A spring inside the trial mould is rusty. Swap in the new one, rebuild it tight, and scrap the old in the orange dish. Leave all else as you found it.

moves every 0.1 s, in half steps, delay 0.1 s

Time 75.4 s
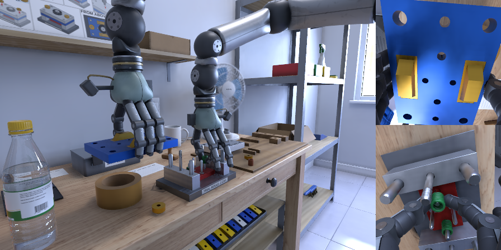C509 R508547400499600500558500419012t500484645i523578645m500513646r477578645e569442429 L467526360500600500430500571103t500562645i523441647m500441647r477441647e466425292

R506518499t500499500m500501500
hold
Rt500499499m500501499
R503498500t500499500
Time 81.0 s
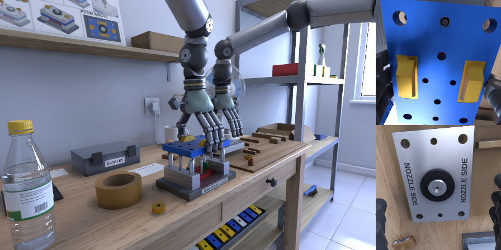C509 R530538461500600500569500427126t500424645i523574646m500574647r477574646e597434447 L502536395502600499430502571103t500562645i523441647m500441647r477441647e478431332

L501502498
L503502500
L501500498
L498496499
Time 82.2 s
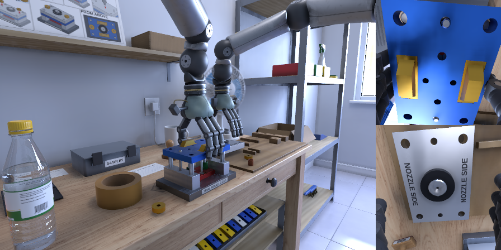C509 R530538461500600500569500427126t500424645i523574646m500574647r477574646e597434447 L503539395502600499430502571103t500562645i523441647m500441647r477441647e478433333

L500498497
L500502497
L501504496
L500504497
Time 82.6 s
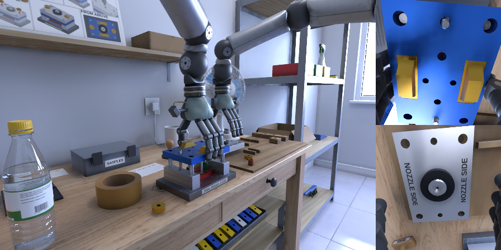C509 R530538461500600500569500427126t500424645i523574646m500574647r477574646e597434447 L502541395502600499430503571103t500562645i523441647m500441647r477441647e478434333

L500504497
L500502497
L501502496
L501504496
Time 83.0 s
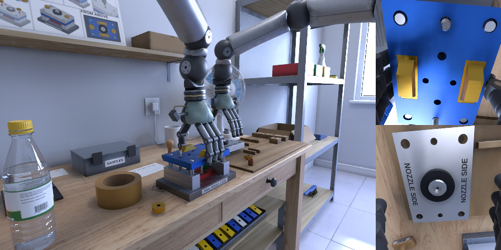C509 R530538461500600500569500427126t500424645i523574646m500574647r477574646e597434447 L502543395502600499430502571103t500562645i523441647m500441647r477441647e478435334

L500504497
L500504497
L500504497
L501504496
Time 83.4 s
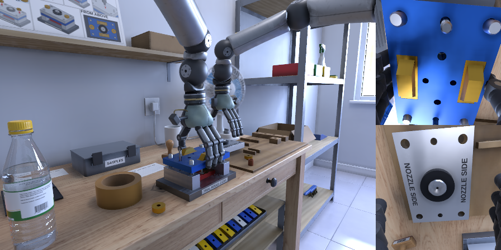C509 R530538461500600500569500427126t500424645i523574646m500574647r477574646e597434447 L502545395503600499430503571103t500562645i523441647m500441647r477441647e478437334

L500504497
L500508497t500459499i500524502m500521501r500520501e507502511
L501506496t500483502i500510501m500509501r500508501
L501502496t500501500i500500501m500500501r500500501
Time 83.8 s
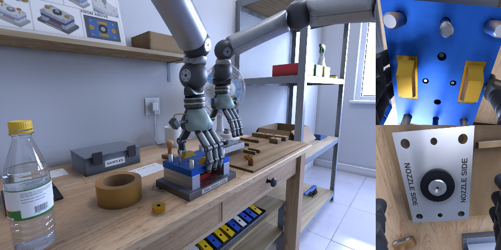C509 R530537461500600500569500427126t500424645i523574646m500574647r477574646e597434447 L502548395503600499430503571103t500562645i523441647m500441647r477441647e478438335

L501504496i500499500m500499500r500499500
hold
Lt500500501i500499500m500499500r500499500
R501498498 Lt500501500i500498500m500498500r500498500
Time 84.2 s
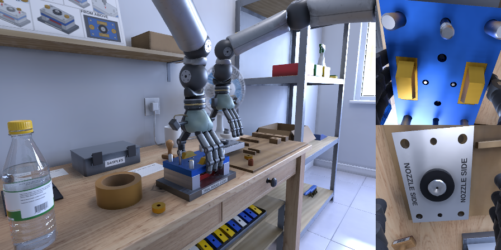C509 R530538461500600500569500427126t500424645i523574646m500574647r477574646e597434447 L502548395502600499430502571108t500565644i523439647m500439647r477439647e478438335

Lt500505500i500494500m500494500r500494500
Lt500506500i500494500m500494500r500494500
Lt500504500i500496500m500496500r500496500
Lt500500501i500499500m500499500r500499500
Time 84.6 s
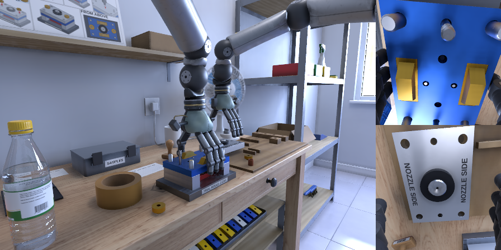C509 R530538461500600500569500427126t500424645i523574646m500574647r477574646e597434447 L502549395502600499430502571117t500569645i523434647m500434647r477434647e478438335

R501502498t500503500i500497500m500497500r500496500 Lt500498500
R501516498t500505500i500494500m500495500r500494500
R503530500498500499500r500495500 Lt500499500
R503540500t500504500i500496500m500496500r500497500
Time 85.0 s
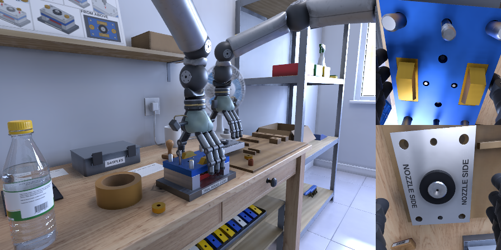C509 R530540461500600500569500427124t500428645i523569647m500570647r477569647e597435448 L502549394502600499430502571118t500569645i523433647m500433647r477433647e478438335

R503542500t500501500i500499500m500499500
R501536498500500500500t500509502i500495501m500495501r500494501 L501498498
R502530497t500501500i500498500m500499500r500498500
R502524497t500503499i500495500m500496500r500495500
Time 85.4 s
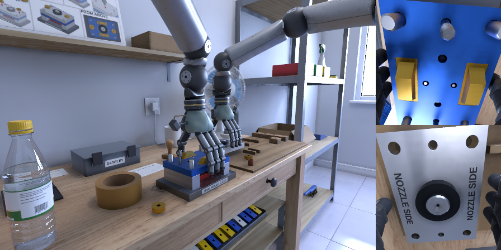C509 R530549462500600499569499427116t500433646i523566647m500566647r477565647e595441448 L502549395502600499430502571118t500569645i523433647m500433647r477433647e478438335

R501514498t500504499i500493500m500494500r500494500e494524501
Rt500508499i500490500m500490500r500491500
Rt500510500i500490500m500490500r500490500
Rt500504501i500498500m500499500r500498500
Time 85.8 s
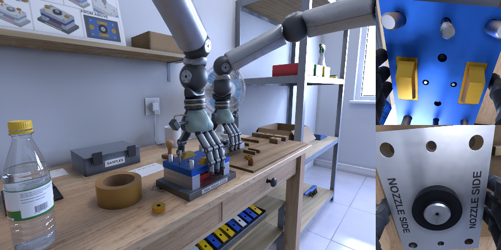C509 R530552462500600499569499427107t500436645i523559647m500560647r477559647e594444448 L502549395502600499430502571118t500569645i523433647m500433647r477433647e478437336

Rt500523504i500490502m500492502r500490502
Rt500541501i500481502m500483502r500481502
Rt500547498i500476502m500478502r500476502
Rt500546496i500472500m500475500r500472500
R502500497t500547495m500474500
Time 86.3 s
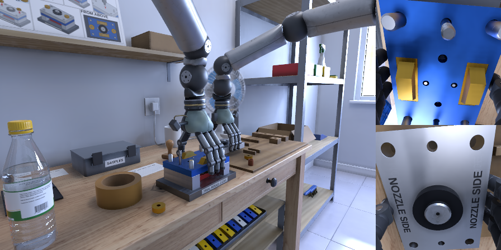C509 R530552462500600499569499427103t500438646i523559647m500559647r477559647e595444448 L502549395502600499430502571118t500569645i523433647m500433647r477433647e478437335

R504502498
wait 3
R504494498 L501484498
R504486498502500501500 L501466498
R502460497 L501444498
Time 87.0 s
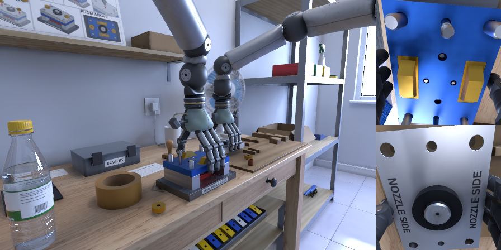C509 R530552462500600499569499427104t500438645i523559647m500559647r477559647e595444448 L502546395502600499430502571118t500569645i523433647m500433647r477433647e478437335

R498428496 L501428493t500498500i500502500m500501500r500502500
R493398487 L484426465t500495500i500505500m500505500r500505500
R488380470 L466438436500498500500t500492500i500508500m500508500r500508500
R477396444500498500500 L452464415500486500500t500490500i500510500m500510500r500510500e467476421
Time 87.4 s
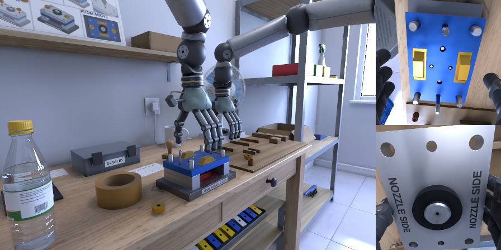C509 R530537461499600500569500427104t500438645i523559647m500559647r477559647e598437449 L500532391502600499430502571112t500566645i523436647m500436647r477436647e477428329

R466422423 L445486404498472499500t500491500i500511500m500511500r500511500e465490412
R460456405500498500500 L442498402498460499500t500493500i500511500m500511500r500511500
R457480398 L444504406498454499500t500494500i500511500m500511500r500511500
R458492394500498500500e446500471 L449524412499450502500t500494500i500511500m500511500r500511500
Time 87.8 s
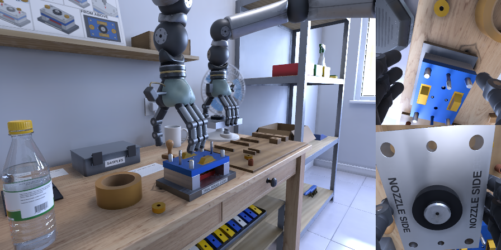C509 R523524443499600500570500428104t500438645i523559647m500559647r477559647e595429446 L488529370503600499415503553090t500556645i523449647m500449647r477449647e469425309

R458492394e441500465 L458546424499450502500t500493500i500512500m500512500r500512500
R458492394499498502500e441502462 L474564449498452499500t500492500i500512500m500512500r500512500
R460492398e441504459 L490568477498454499500t500491500i500512500m500512500r500512500
R458494397499498502500e437500451 L498554493499462502500t500490500i500512500m500512500r500512500
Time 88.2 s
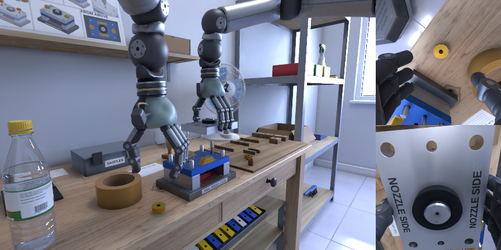C509 R513525420499600500570500429104t500438645i523559647m500559647r477559647e584429439 L480541357504600500402504518069t500549645i523463647m500463647r477463647e464433293

R462496402500498500500e439488442 L503534500499474502500t500490500i500505500m500505500r500505500
R466496410e443488440 L504516501500486500500t500490500i500505500m500505500r500505500
R474500426e456500453 Lt500490500i500503500m500504500r500503500
R484506449e469514471 Lt500489500m500503500
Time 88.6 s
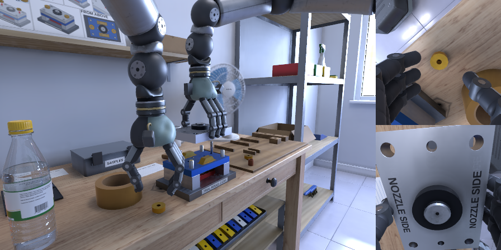C509 R504526399500600500571500430104t500438645i523559647m500559647r477559647e571428427 L479548356503600500400503501050t500539645i523471647m500471647r477471647e463438294

R492508474499498502500e481514482 Lt500495499i500503499m500503499r500503499
R499502492e490504490 Lt500484496i500509498m500509498r500509498
Re497502498 Lt500498500i500501500m500501500r500501500
Lt500497500i500501500m500501500r500501500
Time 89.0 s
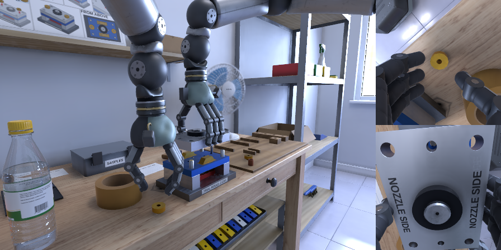C509 R502529394500600500572500430104t500438645i523559647m500559647r477559647e566430423 L479547356503600500400503501032t500527644i523477646m500477646r477477646e463438294

Lt500502501i500496501m500496501r500496501
hold
hold
R503490502
R505490504 L504498501
